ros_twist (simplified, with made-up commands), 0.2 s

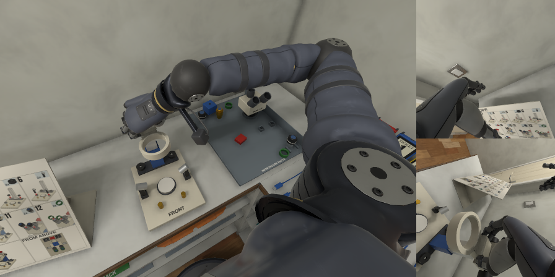R 478 -145 273, 56 -17 -81, 22 97 -5, 37, tips 14 21 124, 24 73 126, 6 73 126, -11 43 56, -22 42 51. L 551 201 443, 0 0 -100, -100 0 0, 96, tips 15 12 123, 21 -106 124, 4 -106 125, -13 -107 122, -28 -104 102. Base. Head -40 50. Camera 110 -49 642, 49 -41 -77, -64 -76 0

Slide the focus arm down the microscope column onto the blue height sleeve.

right_twist: {linear: {x: 0.016, y: 0.033, z: -0.043}, angular: {x: 0.00, y: 0.00, z: 0.00}}
right_gripper: {position: 0.023}
right_thumb: {thumb_x: 0.000, thumb_y: 0.000, thumb_z: 0.000}
right_index: {index_x: 0.000, index_y: 0.000, index_z: 0.000}
right_middle: {middle_x: 0.000, middle_y: 0.000, middle_z: 0.000}
right_ring: {ring_x: 0.000, ring_y: 0.000, ring_z: 0.000}
right_little: {little_x: 0.000, little_y: 0.000, little_z: 0.000}
left_twist: {linear: {x: 0.000, y: 0.000, z: 0.000}, angular: {x: 0.00, y: 0.00, z: 0.00}}
left_gripper: {position: 0.096}
left_thumb: {thumb_x: 0.000, thumb_y: 0.000, thumb_z: 0.000}
left_index: {index_x: 0.000, index_y: 0.000, index_z: 0.000}
left_middle: {middle_x: 0.000, middle_y: 0.000, middle_z: 0.000}
left_ring: {ring_x: 0.000, ring_y: 0.000, ring_z: 0.000}
left_little: {little_x: 0.000, little_y: 0.000, little_z: 0.000}
cmd_vel: {linear: {x: 0.000, y: 0.000}, angular: {z: 0.00}}
head: {pan: 0.00, tilt: 0.00}
